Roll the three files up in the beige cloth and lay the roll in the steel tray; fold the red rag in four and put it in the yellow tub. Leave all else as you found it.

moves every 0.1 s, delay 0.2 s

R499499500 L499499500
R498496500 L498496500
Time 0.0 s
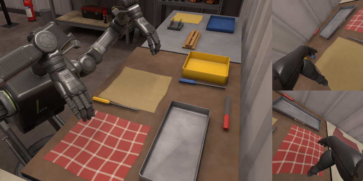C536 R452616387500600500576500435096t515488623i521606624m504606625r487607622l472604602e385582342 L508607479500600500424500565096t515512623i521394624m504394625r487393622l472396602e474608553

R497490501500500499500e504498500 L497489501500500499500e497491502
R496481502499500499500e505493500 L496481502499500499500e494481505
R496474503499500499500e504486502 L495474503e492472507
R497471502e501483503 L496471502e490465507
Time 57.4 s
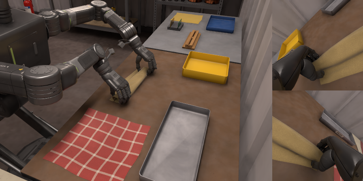C536 R482647440501600500588499453039t515516624i521571626m504569625r487566622l473569609e432587377 L511647495501600499411501547035t515485624i521435626m504433625r487434622l472410609e446590572

Rt500507500i500494500m500494500r500495500l500495500 Lt500494500i500506500m500505500r500505500
Rt500507500i500495500m500495500r500495500l500496500 Li500505500m500505500r500505500
Rt500507500i500494500m500495500r500495500l500496500 Lt500494500i500506500m500505500r500505500
Rt501508500i500494500m500494500r500495500l500496500 Lt500493500i500507500m500506500r500505500
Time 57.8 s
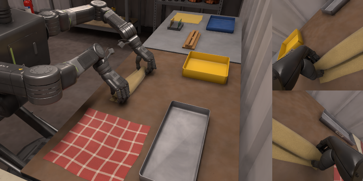C536 R481647440500600500589500454029t514519625i521564626m504563626r487560622l472563609e432587378 L511647495501600500411501546026t515482625i521442626m504439626r488439622l472410609e446590572

Rt501509500i500494500m500495500r500495500l500496500 Lt500493500i500507499m500506500r500505500
Rt501504499i500493499m500494499r500495500l500496500 Lt500493500i500508498m500506500r500506500
Ri500493499m500494499r500495500l500495500 Lt500497499m500506499r500506500
Ri500493499m500495500r500495500l500495500 Lm500506500r500506500
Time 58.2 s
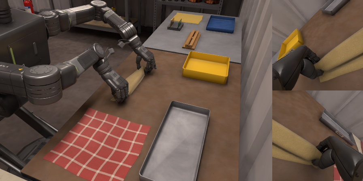C536 R481647440500600500589500454018t515524625i521557626m504555625r487553622l472557609e432587378 L511647495501600500411501546016t515479625i522449626m504447626r488446622l472410609e446590572

Ri500494500m500496501r500495500l500495500 Lt501490498m500502499r500505500
Ri500494499m500496500l500495500 Lt502477495i498509496m500503497
Rt500504500m500498500 Lt503467490i498514493m501505496l500501500
Rt501516497i499493497m500497498 Lt503468489i498516493m501506497
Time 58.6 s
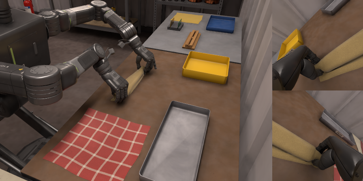C536 R482647440501600500589500453013t515523624i522552626m504549626r487548622l472551609e432587377 L511647495501600500411501546006t515474624i521453625m504452624r488453622l472410609e446590572

Rt503528493i498487495m500494497 Ll500501500
Rt504535487i498483492m501492495 Li500518491m500506497l500502501
Rt503531488 Lt503472489m500507497
Rt503530488i498482492m501491496 Lt503471489
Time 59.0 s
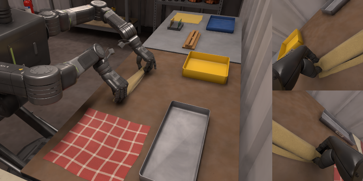C536 R481648440500600500589500454002t516531624i521549625m504547624r487547622l472549609e432587377 L511648495501600500411501546001t515469623i520452625m505453624r488453622l472411609e446590572

Ll500499500
Rt503530488 Lm501508496
Rt503531487i497482491 Lt503471488
hold
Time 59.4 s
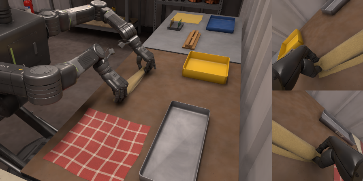C536 R482648440501600500589499453001t516531624i522548625m508547625r487547622l472549609e432587377 L511648495501600500411501546001t516468624i521451625m505453625r488454622l472412610e446590572

hold
R499493499 L499493499
R499484499 L499484499
R499477499 L499476499
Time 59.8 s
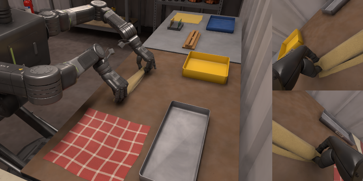C536 R481647440501600500589499453001t516531624i522548625m508547625r487547622l472549609e432587377 L511647496501600500411501546001t516468624i521451625m507453625r488454622l472412610e446590572

R498477500500500500500 L498477499
R498484500 L497484499
hold
L499498500
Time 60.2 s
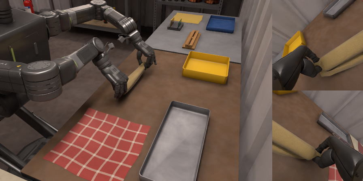C536 R481639440500600500589500454001t516531624i522548625m508547625r487547622l472549609e432582377 L511639495501600500411501546001t516468624i521451625m507453625r488454622l472412610e445588573

hold
hold
hold
hold
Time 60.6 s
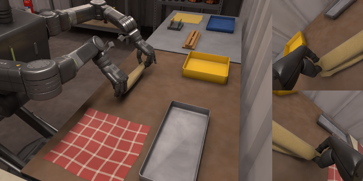C536 R482639440500600500589500454001t516531624i522548625m508547625r487547622l472549609e432582377 L511639496501600500411501546001t516468624i521451625m507453625r488454622l472412610e445588573

hold
hold
R505491487500500499500 L503492488500500499500
R511485474499499497500 L509485475499499498500
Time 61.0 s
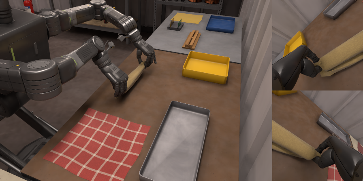C536 R482639440500600500589500454001t516531624i522548625m508547625r487547622l472549609e432582377 L511639496501600500411501546001t516468624i521451625m507453625r488454622l472412610e445588573

R517480461499499496500e489493473 L515480462498499496500e526494477
R519483456498499495500 L518481456498498495500e529493472
R522486452498499495500 L519486452498499495500e530495468
R524490449498498495500 L521490449498499494500
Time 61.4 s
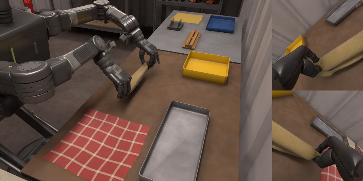C536 R487634429504600498589496454001t516531624i522548625m508547625r487547622l472549609e429580370 L516634485504600498411505545001t516468624i521451625m507453625r488454622l472412610e451587567

R525496447498498495500t502531487 L522495448498498494500
R525497446497499494500 L522497446497498494500
R524498447498499494500 L522499447497498495500
R524498447498499494500 L522499447497499494500e523502452
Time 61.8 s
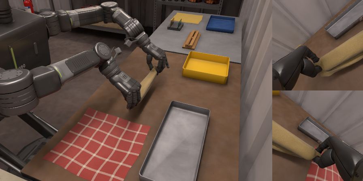C536 R498631406512599495589487457001t516531624i522548625m508547625r487547622l472549609e421579356 L526631462512599495411513543001t516467624i521451625m507453625r488454622l472412610e466587548

R524499447498498495500 L522498447498499494500
R524499447497498495500 L522498447498499494500
R526497446497498494500 L522497446497498494500
R525498447498499494500 L522498446497498494500
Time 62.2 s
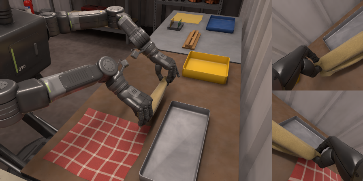C536 R509631384518598492589480460001t516531624i522548625m508547625r487547622l472549609e415581348 L535631441519598492411521541001t516467624i521451625m507453625r488454622l472412610e474588528

R525498447498499494500 L522498447497498494500
R525499448498499494500 L522499448497499494500e502504441
R524501449498498494500 L521501449497499494500e497504440
R522504454498498494500 L519506454498498494500e493507441
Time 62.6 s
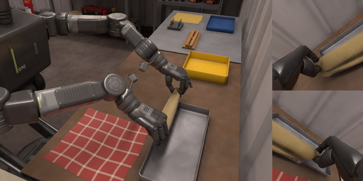C536 R518631364525596489588473462001t516531624i522548625m508547625r487547622l472549609e412583345 L544631421525596489412527538001t516467624i521451625m507453625r488454622l472412610e476590512

R515517469498499496500 L511518467
R508528487 L504528482
R502530500 L499530495499500499500
R499523505500500499500 L497523500
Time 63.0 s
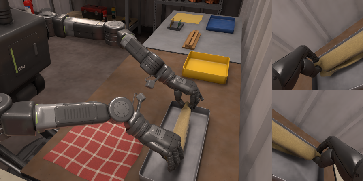C536 R526638347531594487587467464001t516531624i522548625m508547625r487547622l472549609e413589346 L550638404531594488413533536001t516467624i521451625m507453625r488454622l472412610e474594488

R498513506 L497513501
R499505505t502530488i497483491 Lt502473489i498518491m498508496r500499500
Rt501520494i498493497m497500498r499508501l498507502 Lt501482493i499508496m497500498r499494501l501500500
Rt499500500i500512501m497514501r499519501l498518502 Lt500501499i500488501m499483502r498477503l500505500
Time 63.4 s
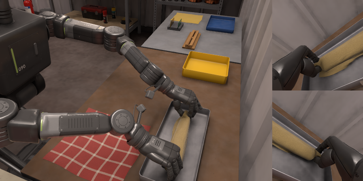C536 R526644347532594487587466464001t516532624i522549625m508547625r487547622l472549609e413592346 L550644404531594487413534536001t516467624i521451625m506452625r488453622l472412610e473598488

Rt499485501i500526500m498527501r499526500l500525501 Lt499515501i500477501m499475501r499471501l500507500
Rt499481501m498522500r500518500l502523498 Lt500520502i500474500r499478499l501509500
Ri499519498m499512498r502508499l502513498 Lt500518501i500481499m500488499r501492498l500502499
Ri500508499m499507499r501507499l501506499 Lt500507500i500492499m500492499r501496498l500501499
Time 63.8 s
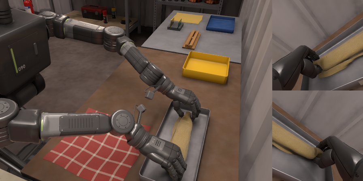C536 R527644347532594487587466464033t515523624i521571626m505570626r486571622l471574611e413592346 L550644404531594487413534536033t515478624i521430626m504430626r486427623l472419610e473598487

Rt500495500i500502500l501502500 L499500502t500504500
Rt500495500r500504500 Lm500497500
hold
Rt500493500i500502500m500502500r500502500l500502500 Lt500506500i500498500m500497500r500497500l500497500
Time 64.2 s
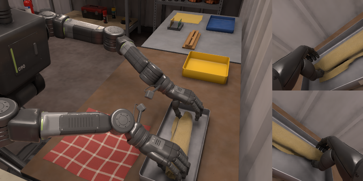C536 R526644348532594487587466464044t515518624i521578625m504577625r487577621l472580609e413592346 L550644404531594487413534536046t515483624i521422625m504423625r487423621l472421609e473598487

R499498501t500486500i500508500m500508500r500508500l500506500 L499498502t500512500i500492500m500492500r500491500l500491500
R499495501t501482499i500510500m500510500r500510500l500509500 L499495502t500516500i500491500m500491500r500490500l501493501
R498493501t501482499 L499493501t500516500
R498492501t501488499 L500491501m500497500l501499500
R499486501t500498500l500501500 L499485501500500499500l500498499
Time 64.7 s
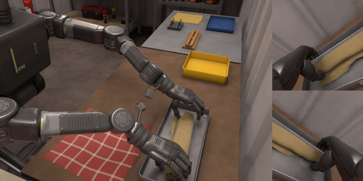C536 R526643348531594487587466464070t516502623i521587625m504587625r487587622l472589609e413592346 L550643404531594487413533536068t515497624i521414625m504414625r487413621l473412610e473597488

R498478501t499506501 L498478502t500496500
R495470503t499508501 L495471503t500493500e502484505
R490466504 L491467505e503481509
R483469507 L484468507
